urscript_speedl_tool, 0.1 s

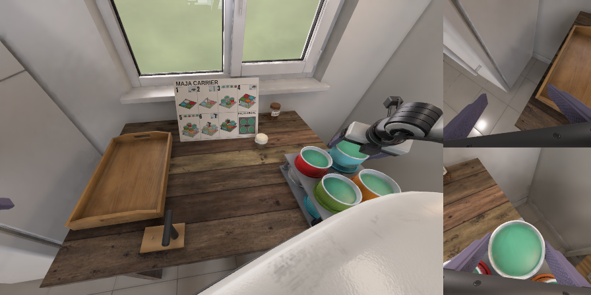R 470 397 374, 30 83 47, 84 0 -54, 104. L -518 314 85, -39 85 35, 68 0 74, 128. Base. Camera 546, 0 72 70, 100 0 0

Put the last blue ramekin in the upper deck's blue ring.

speedl(in_tool([-0.016, -0.004, 0.024, -0.02, -0.01, 0.04]), a=5) # right
rq_move(75) # right
speedl(in_tool([0.000, 0.000, 0.000, 0.00, 0.00, 0.00]), a=5) # left
rq_move(0) # left
set_base([0.000, 0.000, 0.00])
